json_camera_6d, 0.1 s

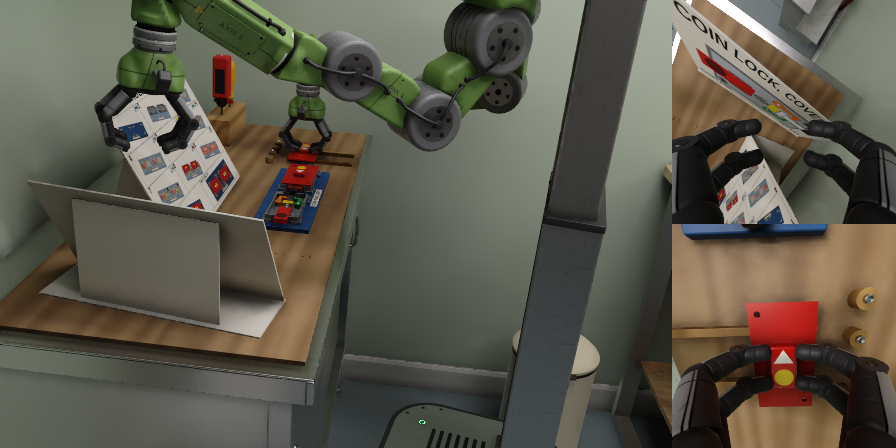R -80 -186 1859, -7 91 41, -99 -11 8, 21, tips 18 -19 130, 18 19 129, -18 19 129, -18 -19 129. L -286 -111 1075, -19 91 36, -90 -2 -43, 45, tips 18 31 131, 18 -30 131, -18 -30 131, -18 29 130. Base. Camera 621, 6 -91 -41
{"right": {"position": [-0.080, -0.186, 1.859], "rotation": [-0.120, 0.397, -0.910, -0.990, -0.111, 0.082], "gripper": 0.021, "thumb": [0.018, -0.019, 0.130], "index": [0.018, 0.019, 0.129], "middle": [-0.018, 0.019, 0.129], "ring": [-0.018, -0.019, 0.129]}, "left": {"position": [-0.286, -0.111, 1.075], "rotation": [0.383, 0.404, -0.831, -0.904, -0.022, -0.427], "gripper": 0.045, "thumb": [0.018, 0.031, 0.131], "index": [0.018, -0.030, 0.131], "middle": [-0.018, -0.030, 0.131], "ring": [-0.018, 0.029, 0.130]}, "base": [0.000, 0.000, 0.000]}

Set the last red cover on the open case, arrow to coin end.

{"right": {"position": [-0.079, -0.199, 1.849], "rotation": [-0.120, 0.397, -0.910, -0.990, -0.111, 0.083], "gripper": 0.007, "thumb": [0.018, -0.015, 0.128], "index": [0.018, 0.012, 0.127], "middle": [-0.018, 0.012, 0.126], "ring": [-0.018, -0.012, 0.127]}, "left": {"position": [-0.286, -0.111, 1.075], "rotation": [0.383, 0.404, -0.831, -0.904, -0.021, -0.426], "gripper": 0.045, "thumb": [0.018, 0.030, 0.131], "index": [0.018, -0.030, 0.131], "middle": [-0.018, -0.029, 0.130], "ring": [-0.018, 0.029, 0.130]}, "base": [0.000, 0.000, 0.000]}
